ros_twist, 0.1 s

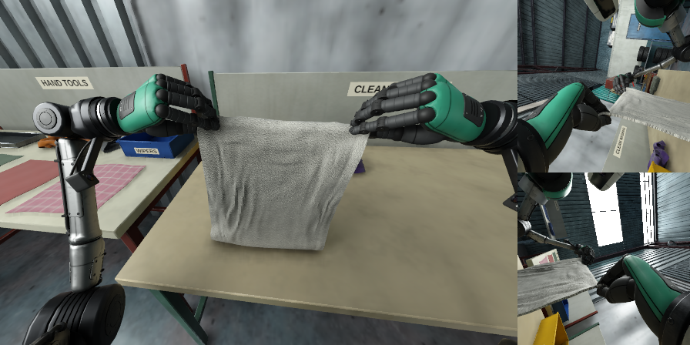R 464 -129 1145, 50 79 -37, -45 60 67, 0, tips 14 39 125, 19 51 126, 4 50 126, -13 47 122, -28 49 109. L 462 122 1148, 49 -78 -38, 45 60 -66, 0, tips 13 -35 126, 17 -50 125, 4 -49 125, -13 -47 121, -28 -49 109. Base. Head 6 24. Camera 178 9 1253, 81 9 -58, 10 -100 -2

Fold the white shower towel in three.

right_twist: {linear: {x: 0.095, y: 0.000, z: -0.022}, angular: {x: -0.18, y: 0.23, z: -0.15}}
right_gripper: {position: 0.000}
right_thumb: {thumb_x: 0.000, thumb_y: 0.000, thumb_z: 0.000}
right_index: {index_x: 0.000, index_y: 0.000, index_z: 0.000}
right_middle: {middle_x: 0.000, middle_y: 0.000, middle_z: 0.000}
right_ring: {ring_x: 0.000, ring_y: 0.000, ring_z: 0.000}
right_little: {little_x: 0.000, little_y: 0.000, little_z: 0.000}
left_twist: {linear: {x: 0.095, y: -0.004, z: -0.019}, angular: {x: 0.19, y: 0.24, z: 0.14}}
left_gripper: {position: 0.000}
left_thumb: {thumb_x: 0.000, thumb_y: 0.000, thumb_z: 0.000}
left_index: {index_x: 0.000, index_y: 0.000, index_z: 0.000}
left_middle: {middle_x: 0.000, middle_y: 0.000, middle_z: 0.000}
left_ring: {ring_x: 0.000, ring_y: 0.000, ring_z: 0.000}
left_little: {little_x: 0.000, little_y: 0.000, little_z: 0.000}
cmd_vel: {linear: {x: 0.000, y: 0.000}, angular: {z: 0.00}}
head: {pan: 0.00, tilt: 0.00}
